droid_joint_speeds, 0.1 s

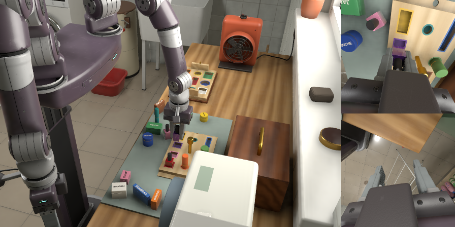R joints 58 32 23 112 0 13 -94, 235 -469 1062, 0 0 -100, 57 -82 0, 60. L joints -22 36 68 60 2 17 111, 385 57 930, -1 0 -100, 100 1 -1, 24. Torso joints 921. Base. Camera 635 -853 1722, -23 77 -60, 95 30 1

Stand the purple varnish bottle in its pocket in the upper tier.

[0.00, -0.01, 0.00, 0.01, 0.00, 0.00, 0.01, 0.36, 0.01, 0.04, 0.00, -0.02, 0.00, -0.01, -0.01, 1.00, 0.000, 0.000, 0.000, 0.00]
